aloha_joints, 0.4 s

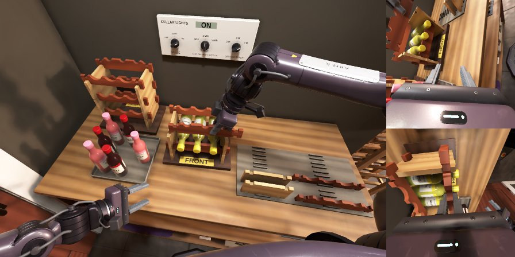R joints 91 54 -94 103 -69 8 69, 507 -171 235, 10 32 -94, -95 32 0, 11. L joints 66 72 -122 123 8 -2 -9, 373 97 123, 41 -73 -54, -68 16 -72, 47. Torso joints 816. Base. Head -12 50. Camera 131 -16 723, 62 -13 -77, -21 -98 0
[1.148, 1.255, -2.128, 2.151, 0.144, -0.034, -0.149, 0.43, 1.595, 0.941, -1.641, 1.793, -1.200, 0.133, 1.198, 0.10, 0.816, 0.000, 0.000, 0.000, -0.211, 0.874]

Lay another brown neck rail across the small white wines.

[1.147, 1.255, -2.129, 2.151, 0.146, -0.034, -0.151, 0.43, 1.577, 0.855, -1.637, 1.730, -1.185, 0.115, 1.217, 0.00, 0.817, 0.000, 0.000, 0.000, -0.209, 0.874]
